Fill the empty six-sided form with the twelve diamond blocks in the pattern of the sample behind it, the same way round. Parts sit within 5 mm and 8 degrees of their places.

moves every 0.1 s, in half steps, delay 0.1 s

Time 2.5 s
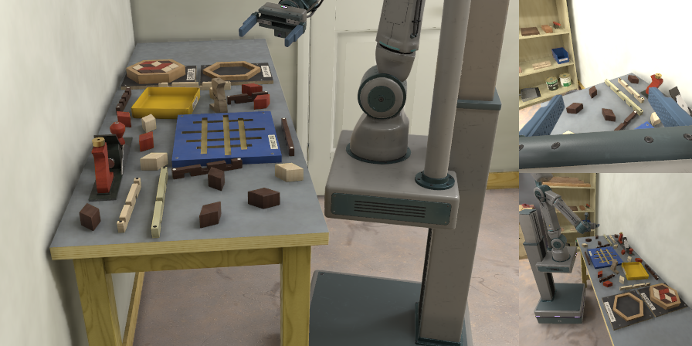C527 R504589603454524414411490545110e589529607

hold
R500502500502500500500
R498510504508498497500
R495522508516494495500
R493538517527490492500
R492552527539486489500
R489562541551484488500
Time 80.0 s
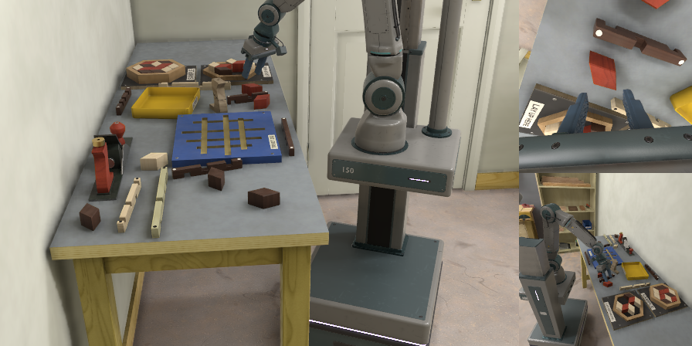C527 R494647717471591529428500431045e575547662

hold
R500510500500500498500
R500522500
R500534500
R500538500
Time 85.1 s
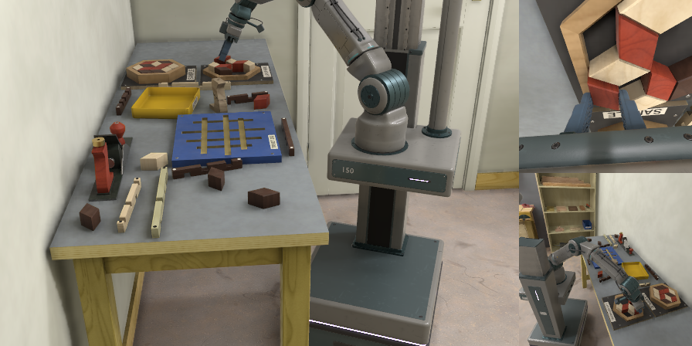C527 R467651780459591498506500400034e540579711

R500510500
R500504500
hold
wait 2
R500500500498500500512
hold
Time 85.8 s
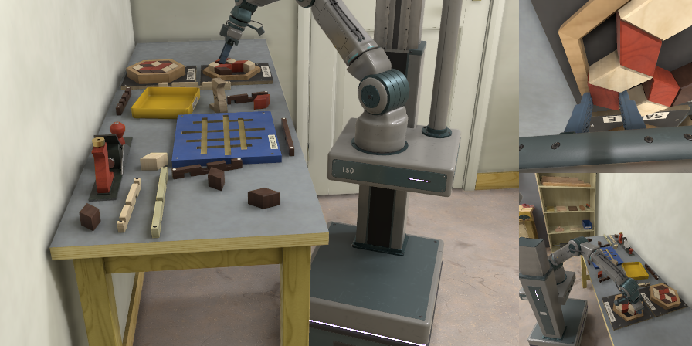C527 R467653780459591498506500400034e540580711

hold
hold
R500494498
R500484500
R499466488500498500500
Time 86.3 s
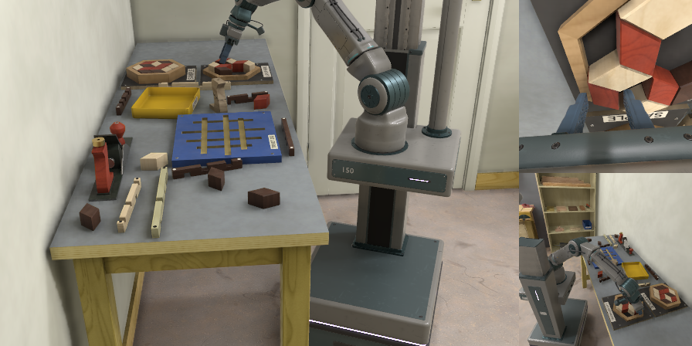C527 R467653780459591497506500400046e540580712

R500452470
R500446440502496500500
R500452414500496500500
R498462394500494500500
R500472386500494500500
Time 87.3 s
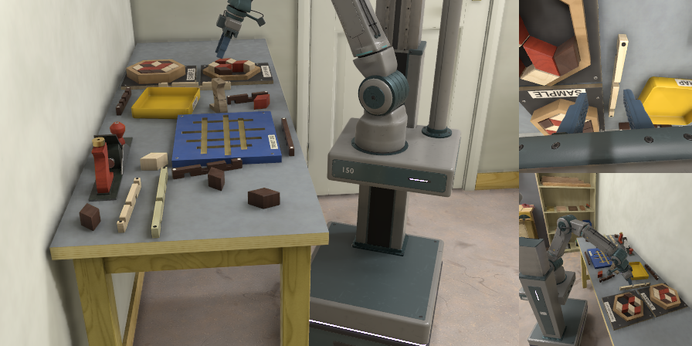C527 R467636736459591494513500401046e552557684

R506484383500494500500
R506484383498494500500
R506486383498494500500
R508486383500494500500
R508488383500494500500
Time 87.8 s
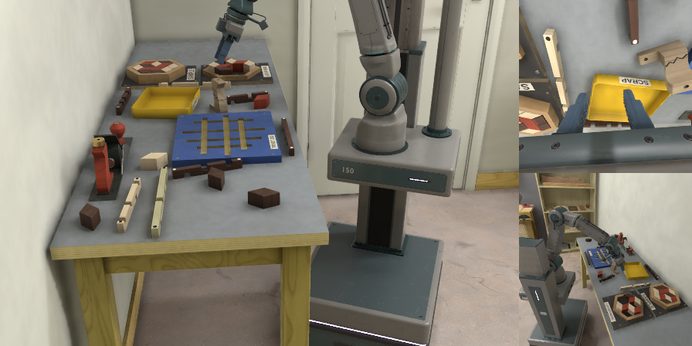C527 R469632705459591492518500402046e563550669

R510490383
R512496385498496500500
R512498383498494500500
R512500383500494500500
R512500383500494500500
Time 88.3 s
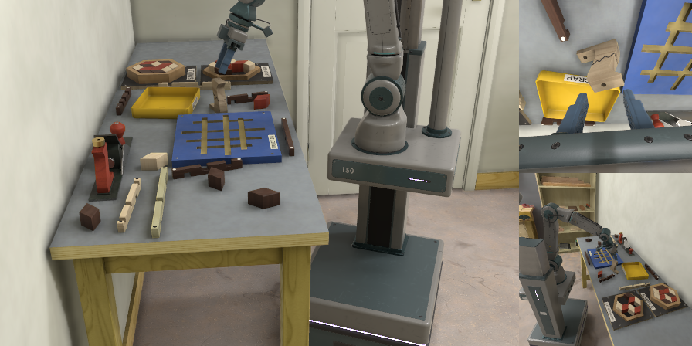C527 R472630675459591490523500403046e575547660

R514502383498494500500
R516504383498494500500
R516506383
R516508385500496500500
R518510384500494500500
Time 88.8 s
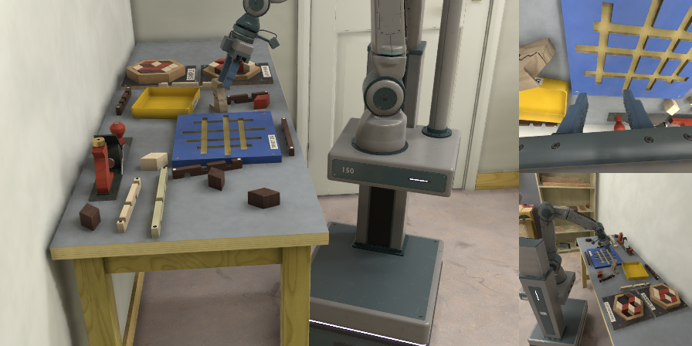C527 R476631647459591489526500404046e581546656

R518510384498494500500
R520510384498494500500
R520510384498494500500
R522508384500494500500
R522510384500494500500
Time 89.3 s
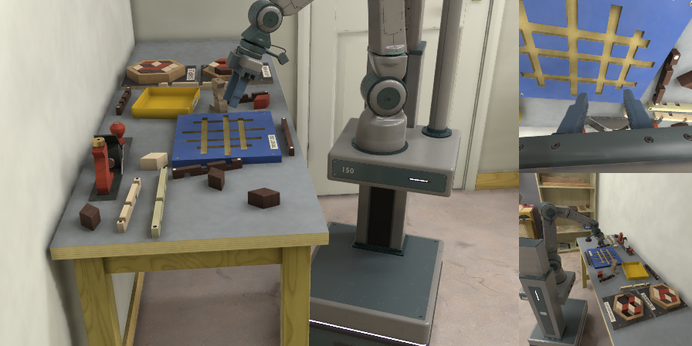C527 R481634614460590486532500405046e580547653

R522510384
R522510384498496500500e457506485
R524510386498494500500
R524510388498494500500
R528510384498494500500
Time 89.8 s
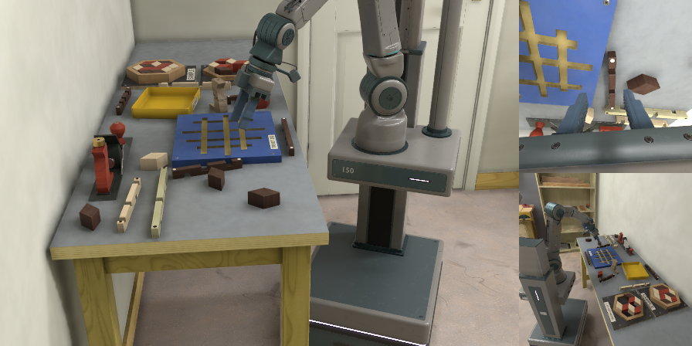C527 R487637584460590484536500407046e570548649

R528512386500496500500
R526512388500496500500
R528514388498494500500
R528516388498494500500e452528445
R527520396
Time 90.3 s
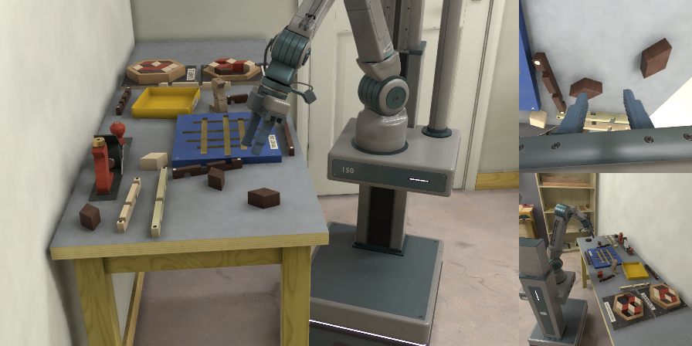C527 R494640554460590482540500408046e558553637

R523526406500496500500
R521528430
R513526459
R503518484498498500500
hold
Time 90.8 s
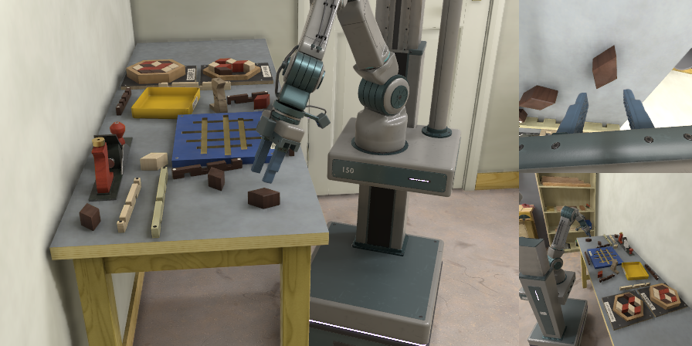C527 R499646536461590482542500409046e550560623

R500502502
hold
R500500500
R498504500
R500512500
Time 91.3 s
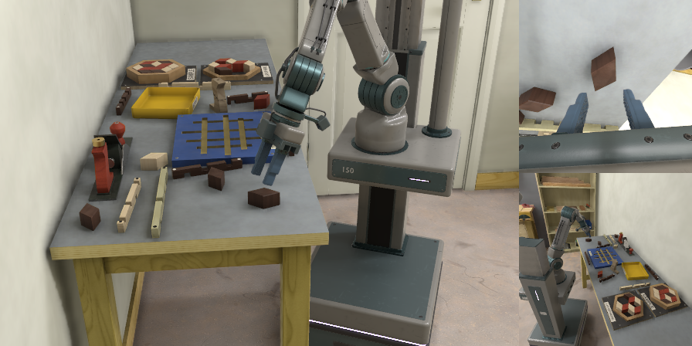C527 R499647536461590481543499410046e550560623

R500522500
R500532500502500502500
R500532500
R500526500
R500516500
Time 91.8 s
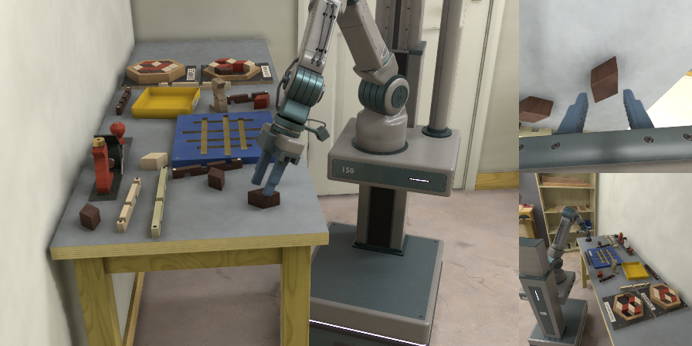C527 R499654536460590481543501410046e549562621

hold
R500500500
hold
hold
R500500500500502500485
hold
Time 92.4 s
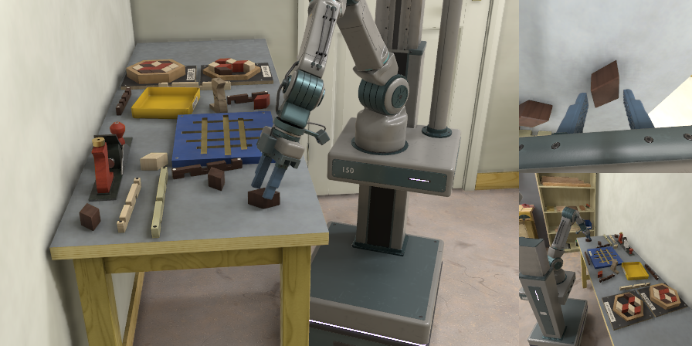C527 R499655536460590481543501410046e549562620

hold
hold
R500494500
R500482500
R498462504
R497442512
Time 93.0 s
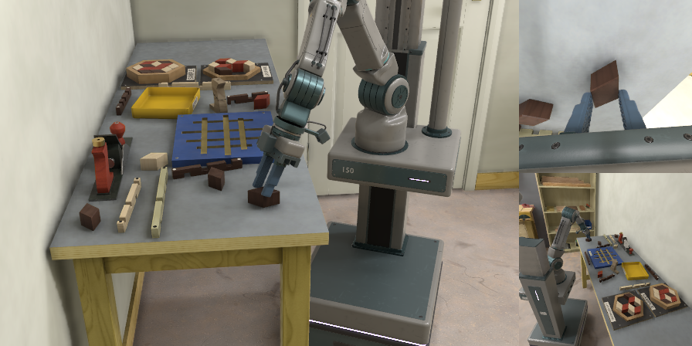C527 R499653536460590482542501409034e549562620

R492430533500502500500e517476543
R484426561500504500500
R476436588500506500500
R475450600500506500500
R474466606
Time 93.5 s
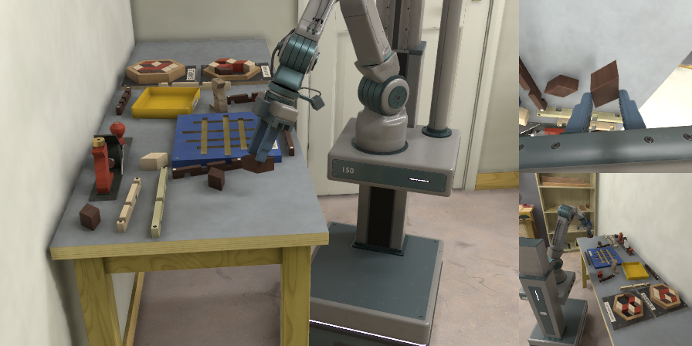C527 R496637548460590483540500408034e555555632

R472476610500504500500
R474484612500506500500
R476488612500506500500
R476490612500506500500
R474490612500506500500
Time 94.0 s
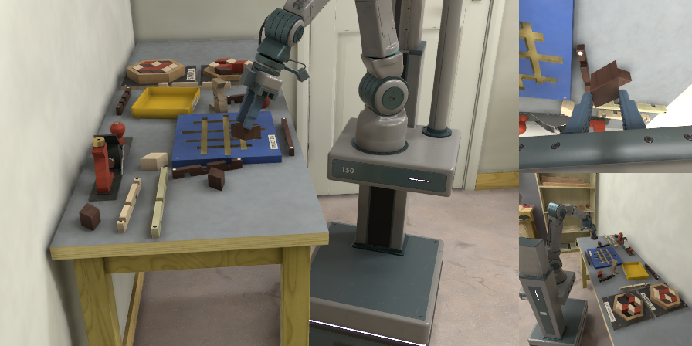C527 R489631576459590484536500407034e569548646

R474490614502506500500
R476490614502504500500
R478490614502504500500
R478490614500506500500
R480492614500506500500
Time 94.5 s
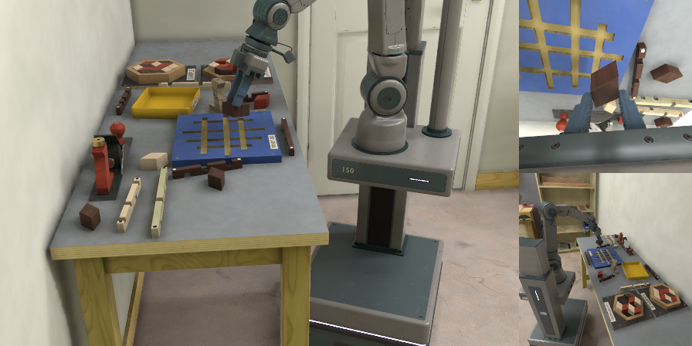C527 R483628606458590486532500405034e581546652

R480492616502506500500
R480490614
R480490616500504500500
R482490616500506500500
R484490615502506500500
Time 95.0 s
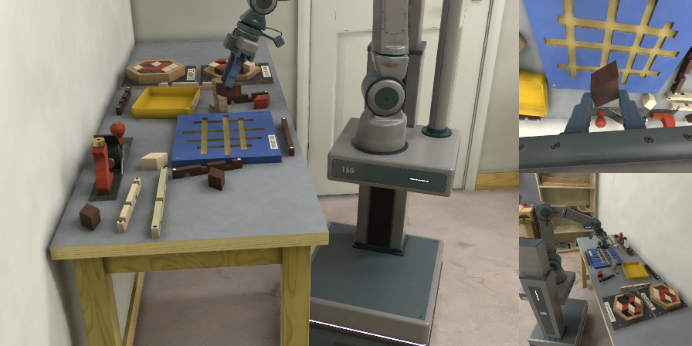C527 R478626636458590487528499404034e585546655

R484492613502506500500
R484492615500506500500
R484494615500506500500
R486496615
R486500615500504500500
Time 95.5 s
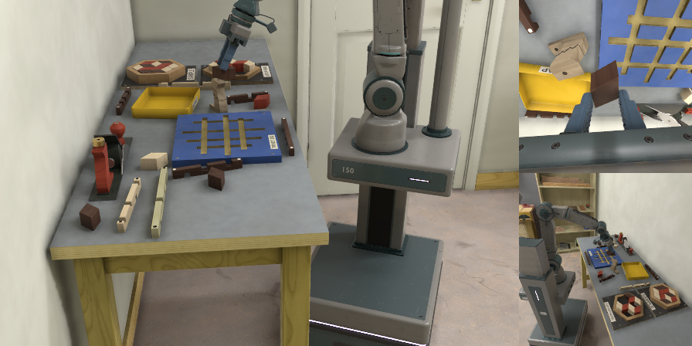C527 R474624666458590489523499403034e581546657

R488500617500506500500
R488504617502506500500
R490506615502506500500
R490512615500506500500e457512539
R490514615500506500500e455514545
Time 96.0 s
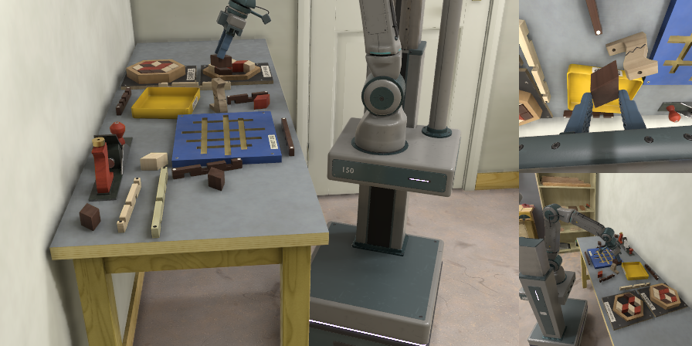C527 R470624696458590491519499402034e570548663

R492514617500506500500
R492514613
R494516615500506500500
R494518617
R496518615502506502500
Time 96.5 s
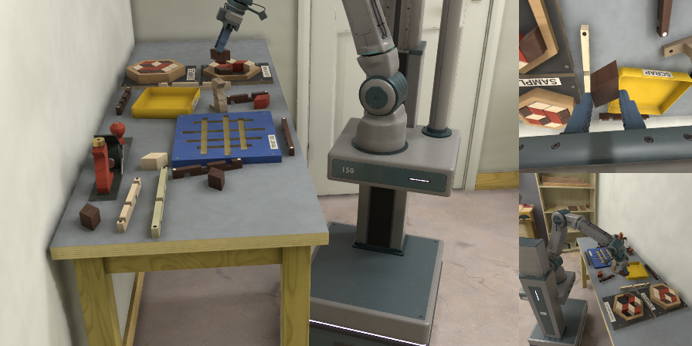C527 R468628726458590493514499401034e558553675

R496518615502506502500
R498520614500506500500
R496524613500506500500
R498528606
R499532592500504502500
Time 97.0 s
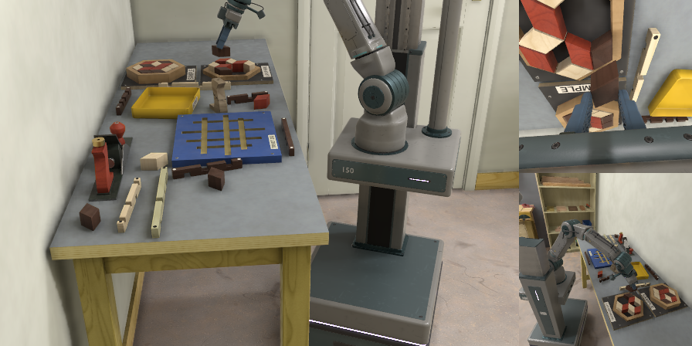C527 R467633756457590495509499400034e546563692

R501534568500504500500
R501530538
R501518514
R500510504
R500502500
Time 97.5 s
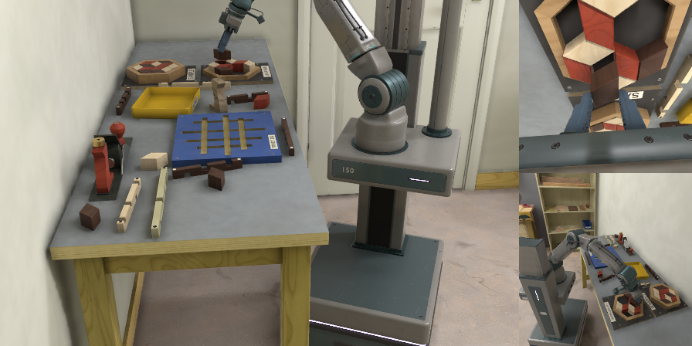C527 R467641771457590496507499400034e541572703

hold
hold
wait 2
R500502498
R500506498500502500500
R500508498
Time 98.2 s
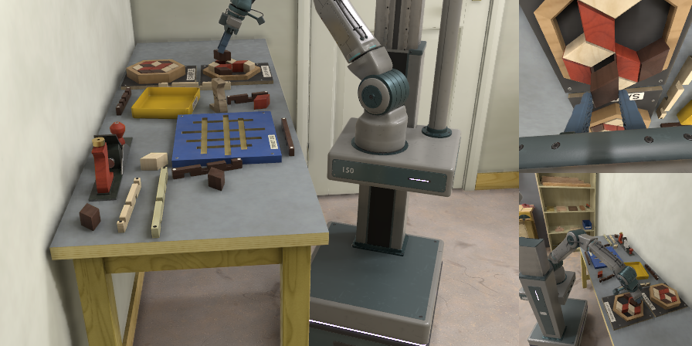C527 R466641771457590496507499400034e541572703

R500508500502502500500
R500510500
R500510500
R500512500
R500512500
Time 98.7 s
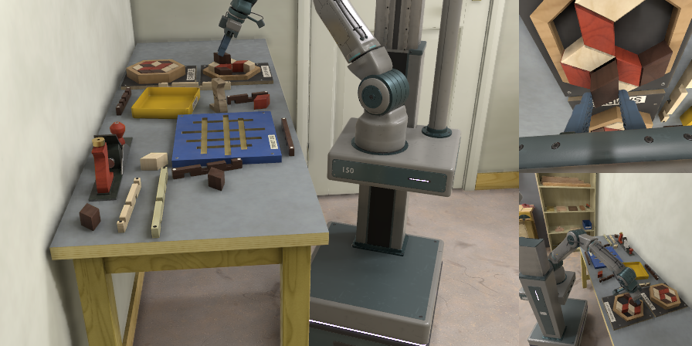C527 R466644771457590498506500400034e541572702

R500512500
R500512500
R502512500
R502510500
R500510500
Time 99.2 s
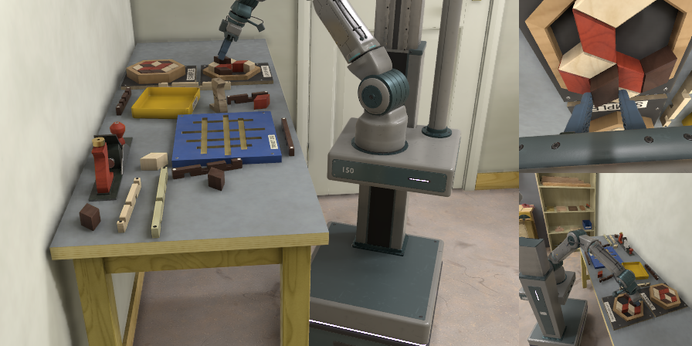C527 R467647771457590498506500400034e541572703

R500512500
R500512498
R500510500
R500506500
R500504500
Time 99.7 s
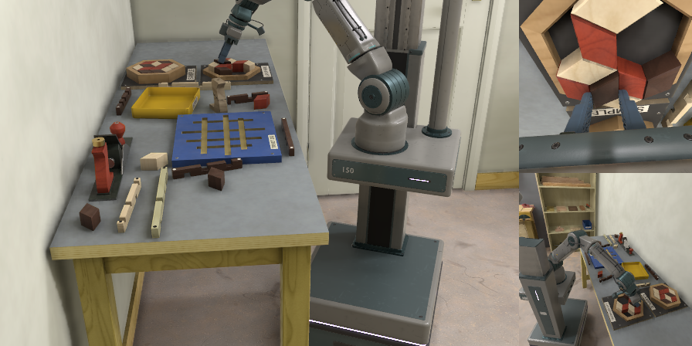C527 R466650771457590498506500400034e540573703

hold
hold
R500500500500500500512
hold
R500498500
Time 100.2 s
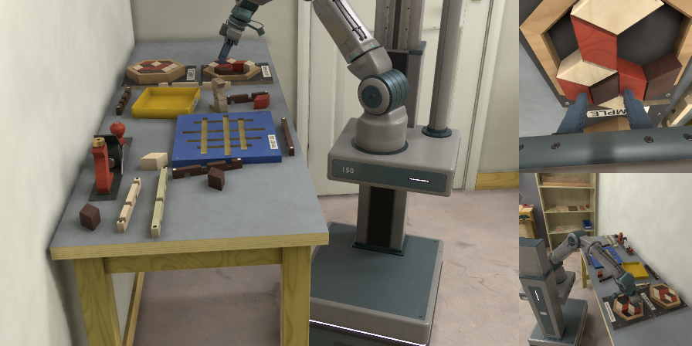C527 R466650771457590498506500400046e540573703

R500490500
R500480498
R501468482500496500500
R501458458500490500500
R501456428500484500500
